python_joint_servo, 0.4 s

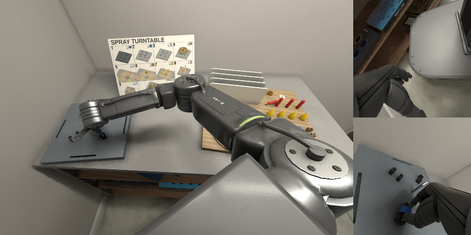R joints 74 12 -90 87 42 -69 66, 553 65 881, -2 -1 -100, 96 29 -2, 5, tips 14 27 105, 14 51 105, 6 38 53, -8 36 47, -19 35 43. L joints 12 35 -105 61 -12 -19 64, 110 258 432, -30 35 -89, -57 68 46, 81, tips 13 10 103, 18 -89 104, 3 -90 105, -11 -90 102, -24 -88 86. Torso joints 713. Base. Head -32 52. Camera 117 -39 1377, 52 -33 -79, -53 -85 0
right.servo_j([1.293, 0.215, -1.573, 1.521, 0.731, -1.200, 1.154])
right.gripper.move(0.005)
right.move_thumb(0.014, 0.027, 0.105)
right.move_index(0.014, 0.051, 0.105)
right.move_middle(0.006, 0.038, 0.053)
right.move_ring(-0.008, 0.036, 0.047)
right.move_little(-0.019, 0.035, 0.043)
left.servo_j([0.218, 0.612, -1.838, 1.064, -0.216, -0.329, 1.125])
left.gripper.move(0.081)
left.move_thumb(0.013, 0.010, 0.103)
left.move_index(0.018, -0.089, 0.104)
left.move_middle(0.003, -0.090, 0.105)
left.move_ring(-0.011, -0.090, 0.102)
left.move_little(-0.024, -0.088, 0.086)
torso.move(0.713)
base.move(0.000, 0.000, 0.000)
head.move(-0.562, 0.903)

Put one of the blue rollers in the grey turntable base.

right.servo_j([1.295, 0.215, -1.571, 1.520, 0.734, -1.201, 1.152])
right.gripper.move(0.008)
right.move_thumb(0.014, 0.024, 0.104)
right.move_index(0.014, 0.052, 0.105)
right.move_middle(0.005, 0.037, 0.053)
right.move_ring(-0.008, 0.035, 0.047)
right.move_little(-0.018, 0.036, 0.043)
